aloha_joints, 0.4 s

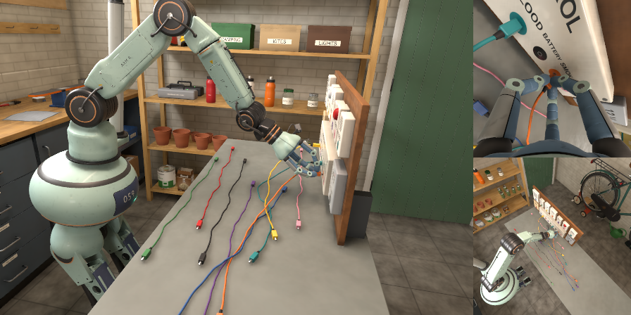R joints -8 34 106 27 -24 41, 671 55 102, 81 -6 -58, 23 -88 41, 4, tips 0 -13 146, 4 2 145, -11 7 146. Torso joints 291. Base. Camera 621 -855 477, -19 91 -36, 98 22 3
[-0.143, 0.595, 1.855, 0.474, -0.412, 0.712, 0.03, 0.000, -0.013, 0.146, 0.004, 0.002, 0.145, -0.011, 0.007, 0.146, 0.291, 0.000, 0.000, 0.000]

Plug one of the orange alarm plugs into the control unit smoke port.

[-0.139, 0.615, 1.824, 0.478, -0.401, 0.705, 0.00, -0.001, 0.000, 0.139, -0.001, -0.002, 0.142, 0.002, -0.005, 0.136, 0.291, 0.000, 0.000, 0.000]
